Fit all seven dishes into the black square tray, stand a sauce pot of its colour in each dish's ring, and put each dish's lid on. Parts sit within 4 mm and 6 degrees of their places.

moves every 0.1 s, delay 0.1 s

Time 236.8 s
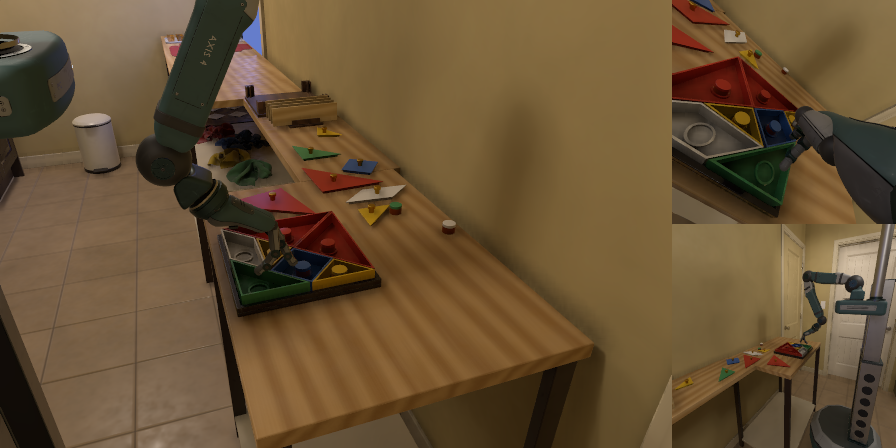C529 R465619426500600500597500524000t530593582i510609621m504549625e470485423

Rt491445540
Rt491445540
Rt491445540
R500500500500500500500t491445540
Rt491445540
Rt491445540
Rt491445540
Rt491445540
Rt491445540
Rt491445540
Rt491445540
Rt491445540
Rt491445540
Rt491445540
Rt491445540
Rt491445540
R500499500t491445540
R500492500t491445540
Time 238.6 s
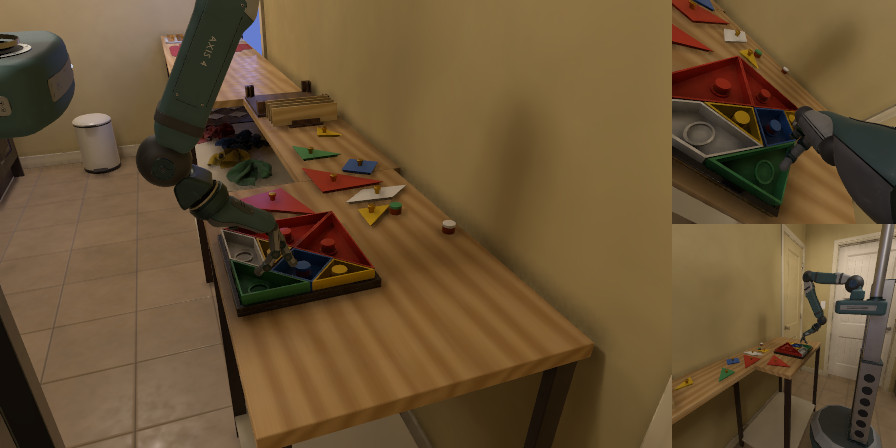C529 R465619425500600500597500524000t530593582i510609622m504549625e470485423

R500483500t491445540
R499485499t491445540
Rt491445540
Rt491445540
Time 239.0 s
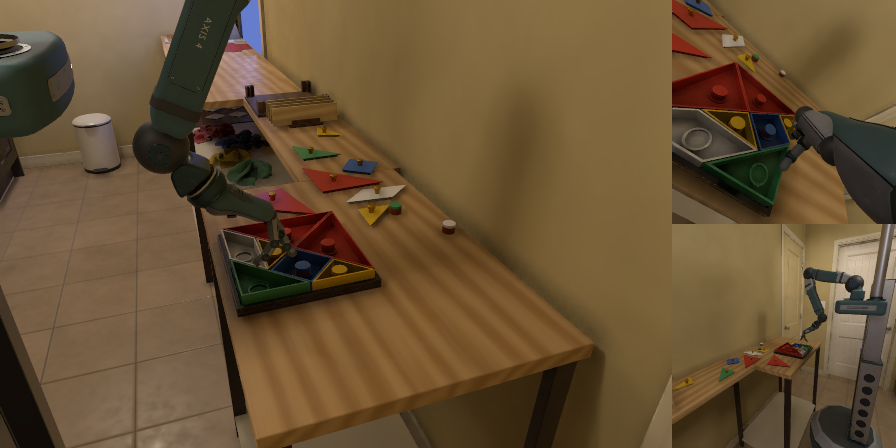C529 R465614425500600500597500524000t530593582i510609622m504549625e469479422

Rt491445540
Rt491445540
R500500500t491445540
Rt491445540
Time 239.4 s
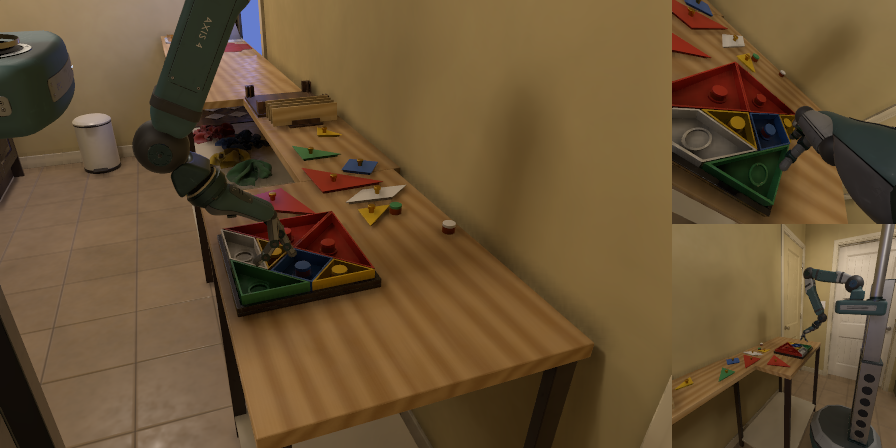C529 R465614425500600500597500524000t530593582i510609622m504549625e469479422

Rt491445540
Rt491445540
Rt491445540
Rt491445540
Rt491445540
Rt491445540
Rt491445540
Rt491445540
R503500503500499500500t494450538i505497502m500501500
R510500511500497500500t494442539i505491504m500508501
